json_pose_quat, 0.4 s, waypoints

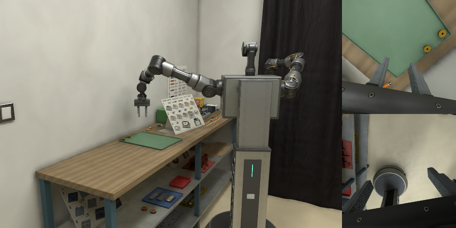R 568 -274 256, 0 0 -100, 0 -100 0, 110. L 189 734 176, 0 -1 -100, -5 100 -1, 40. Base. Camera -1829 382 612, 98 7 -20, 7 -100 0
{"right": {"position": [0.568, -0.274, 0.256], "rotation": [0.001, -1.000, 0.000, 0.001], "gripper": 0.110}, "left": {"position": [0.189, 0.734, 0.176], "rotation": [0.000, -0.027, 1.000, -0.005], "gripper": 0.040}, "base": [0.000, 0.000, 0.000]}

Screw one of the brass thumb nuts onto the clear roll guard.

{"right": {"position": [0.568, -0.273, 0.256], "rotation": [0.000, -1.000, 0.000, 0.000]}, "left": {"position": [0.116, 0.843, 0.072], "rotation": [0.002, -0.077, 0.997, -0.001]}, "base": [0.000, 0.000, 0.001]}
